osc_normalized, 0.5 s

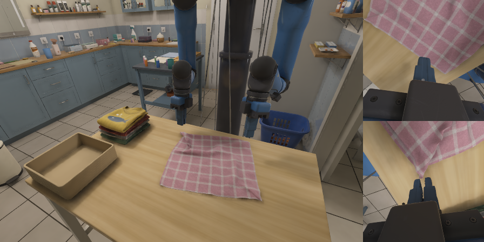R 340 -146 869, 13 -1 -99, 97 -21 13, 8. L 388 136 904, 23 -3 -97, -81 -56 -17, 0. Base. Camera 942 127 1284, -77 -35 -53, -39 92 -5

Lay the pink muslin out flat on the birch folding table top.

[0.144, 0.080, -0.093, -0.008, 0.146, 0.147, 0.90, -0.065, -0.013, -0.245, 0.072, 0.240, -0.337, 0.95, 0.000, 0.000, 0.000]
